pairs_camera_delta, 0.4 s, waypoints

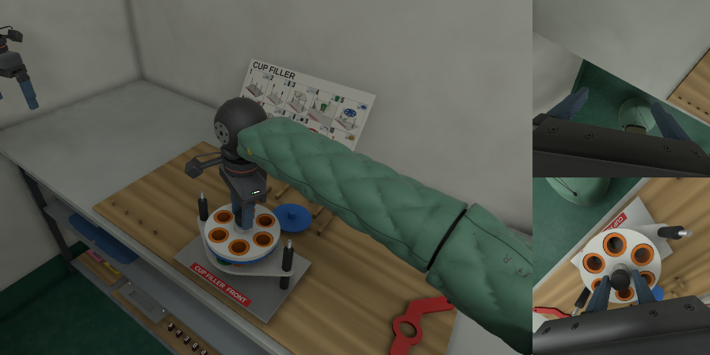R -48 76 683, -4 78 62, -47 -56 68, 38. L -641 -198 864, -4 78 62, 94 24 -24, 110. Base. Camera 647, 4 -78 -62

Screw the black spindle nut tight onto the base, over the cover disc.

R: position x=+1 y=+0 z=+0 rotation rx=+2.1 ry=-40.7 rz=-32.3 | L: position x=+0 y=+0 z=+0 | base forward=+0 left=+0 turn_left=+0.0
